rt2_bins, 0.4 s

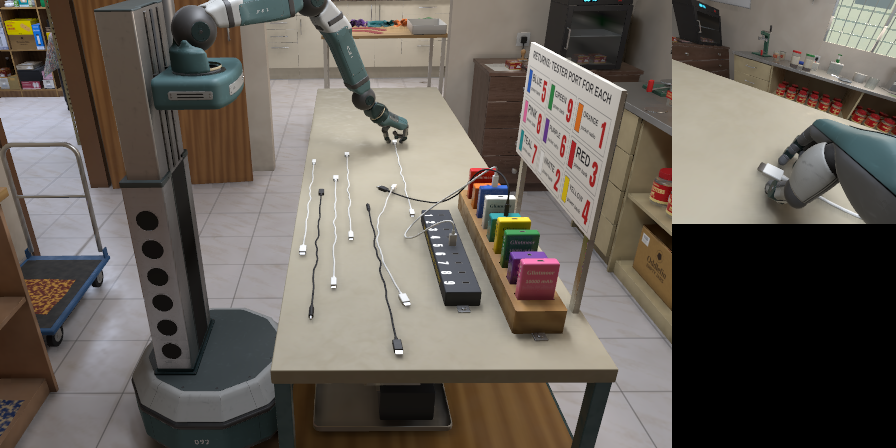R 618 376 15, 0 46 -89, 100 0 0, 15, tips 16 26 124, 15 68 125, 6 44 73. Base. Camera 452 -1497 639, -2 89 -45, 100 2 -1

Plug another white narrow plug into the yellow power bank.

0 128 122 153 128 128 126 219 127 124 129 127 131 129 128 127 129 128 128 128
